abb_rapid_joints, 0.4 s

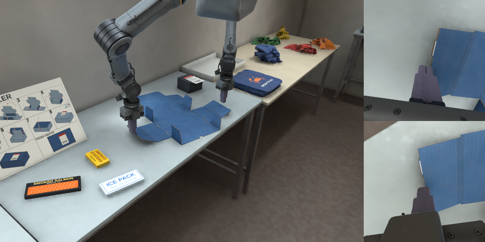R joints 23 53 -121 110 4 -54 -47, 28 -243 59, 1 -1 -100, 47 88 0, 0. L joints 47 46 -107 92 -40 -30 -82, 296 267 59, 0 0 -100, -47 -88 0, 0. Torso joints 697. Base. Camera -369 1272 818, 34 -79 -51, -91 -42 5
T_ROB_R: MoveAbsJ [23.3,53.0,-120.7,110.2,3.7,-54.2,-47.3], vmax, fine, tool0;
T_ROB_R: g_MoveTo 0.0;
T_ROB_L: MoveAbsJ [46.9,46.5,-106.6,92.3,-40.2,-29.9,-81.6], vmax, fine, tool0;
T_ROB_L: g_MoveTo 0.0;
Set_torso [697.1];
Set_base [0.0,0.0,0.0];

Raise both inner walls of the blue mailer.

T_ROB_R: MoveAbsJ [21.8,48.6,-121.7,100.1,4.7,-48.4,-45.3], vmax, fine, tool0;
T_ROB_R: g_MoveTo 3.9;
T_ROB_L: MoveAbsJ [43.6,42.2,-107.7,81.6,-34.4,-25.6,-86.5], vmax, fine, tool0;
T_ROB_L: g_MoveTo 5.0;
Set_torso [698.5];
Set_base [-0.1,-0.1,0.0];
